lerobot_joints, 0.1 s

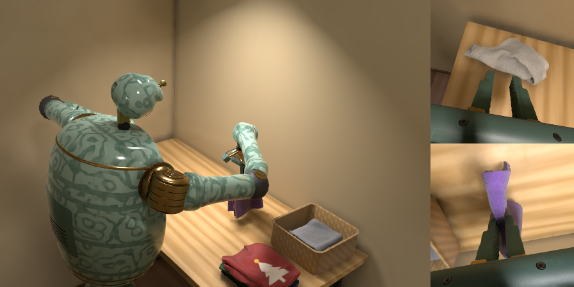R joints 83 10 -70 73 105 -120 97, 575 -39 173, 13 1 -99, -1 100 1, 10. L joints 108 95 -122 133 83 -126 -5, 312 544 148, 7 69 -72, 100 -4 6, 24. Torso joints 319. Base. Camera -548 -1109 1041, 60 68 -42, 76 -64 6
{"right_j1.pos": 83.4, "right_j2.pos": 10.0, "right_j3.pos": -70.1, "right_j4.pos": 72.7, "right_j5.pos": 105.4, "right_j6.pos": -119.7, "right_j7.pos": 97.3, "right_grip.pos": 9, "left_j1.pos": 108.2, "left_j2.pos": 95.1, "left_j3.pos": -122.4, "left_j4.pos": 132.5, "left_j5.pos": 82.5, "left_j6.pos": -125.7, "left_j7.pos": -5.1, "left_grip.pos": 21, "t1.pos": 319.1, "forward.pos": 0.0, "left.pos": 0.0, "turn_left.pos": 0.0}

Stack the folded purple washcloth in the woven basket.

{"right_j1.pos": 82.9, "right_j2.pos": 11.5, "right_j3.pos": -68.4, "right_j4.pos": 70.2, "right_j5.pos": 101.5, "right_j6.pos": -117.2, "right_j7.pos": 91.3, "right_grip.pos": 5, "left_j1.pos": 108.2, "left_j2.pos": 95.1, "left_j3.pos": -122.4, "left_j4.pos": 132.5, "left_j5.pos": 82.6, "left_j6.pos": -125.8, "left_j7.pos": -5.1, "left_grip.pos": 21, "t1.pos": 319.1, "forward.pos": 0.0, "left.pos": 0.0, "turn_left.pos": 0.0}
